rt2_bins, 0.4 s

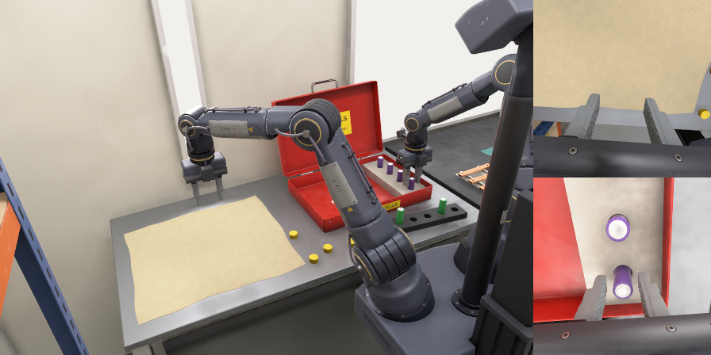R 438 -186 68, 0 0 -100, 0 -100 0, 36. L 422 514 225, 0 0 -100, -1 -100 0, 50. Base. Camera -533 676 826, 82 -28 -50, -37 -93 -8

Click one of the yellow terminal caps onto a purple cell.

0 127 131 151 128 128 128 172 128 128 128 128 128 128 138 128 128 128
